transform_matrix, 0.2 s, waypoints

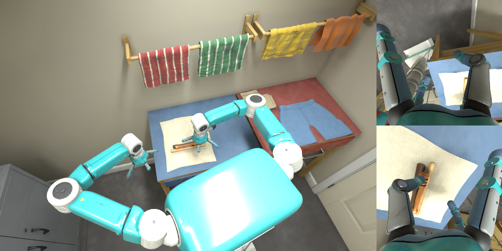R 376 -71 881, -1 -1 -100, -78 62 0, 64, tips 0 -43 123, 96 0 109, 0 34 124, -96 0 108. L 392 247 917, -1 0 -100, 93 36 -1, 64, tips 0 43 124, 96 0 109, 0 -34 124, -96 0 109. Base. Camera -92 181 1868, 52 -21 -83, -44 -90 -5
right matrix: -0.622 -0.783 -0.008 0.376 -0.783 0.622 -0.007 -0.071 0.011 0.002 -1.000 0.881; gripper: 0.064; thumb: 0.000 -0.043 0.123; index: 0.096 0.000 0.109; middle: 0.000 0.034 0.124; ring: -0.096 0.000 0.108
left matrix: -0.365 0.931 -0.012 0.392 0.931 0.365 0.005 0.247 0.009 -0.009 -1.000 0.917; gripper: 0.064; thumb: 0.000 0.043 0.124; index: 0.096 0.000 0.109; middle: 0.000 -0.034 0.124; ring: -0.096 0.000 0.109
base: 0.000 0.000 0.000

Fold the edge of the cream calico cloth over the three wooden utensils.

right matrix: -0.587 -0.809 -0.009 0.369 -0.809 0.587 -0.008 -0.076 0.011 0.002 -1.000 0.879; gripper: 0.048; thumb: 0.000 -0.031 0.123; middle: 0.000 0.028 0.123; ring: -0.096 0.000 0.109
left matrix: -0.307 0.952 -0.012 0.389 0.952 0.307 0.006 0.234 0.009 -0.010 -1.000 0.911; gripper: 0.047; thumb: 0.000 0.031 0.124; middle: 0.000 -0.028 0.124
